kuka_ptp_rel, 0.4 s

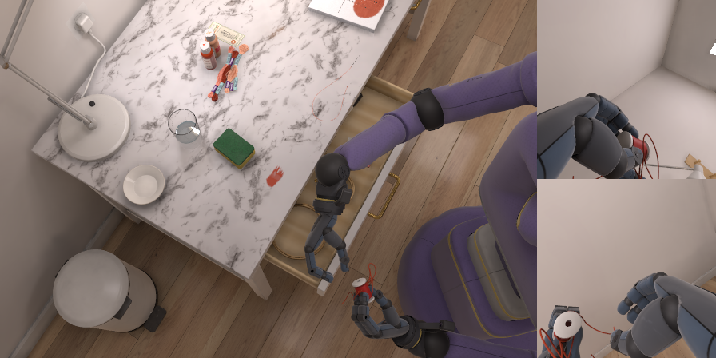R joints 42 21 -27 86 82 -57 38, 570 -61 946, -28 91 -32, 96 23 -17, 20, tips 17 24 105, 26 60 106, 7 60 106. L joints 19 3 -29 86 -2 28 97, 533 6 977, 24 -89 38, -84 -39 -38, 8, tips 19 -27 105, 26 -50 106, 7 -50 106. Torso joints 311. Camera 675 89 1976, -2 -34 -94, -97 25 -7

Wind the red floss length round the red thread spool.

R: PTP_REL {A1 -0.98, A2 -5.39, A3 1.17, A4 -6.11, A5 7.07, A6 -0.24, A7 -5.90}
R: GRIP(0.0)
R: SET_thumb({thumb_x 0.6, thumb_y 4.1, thumb_z -0.4})
R: SET_index({index_x 0.0, index_y -4.3, index_z -0.6})
R: SET_middle({middle_x 0.0, middle_y -4.3, middle_z -0.6})
L: GRIP(0.0)
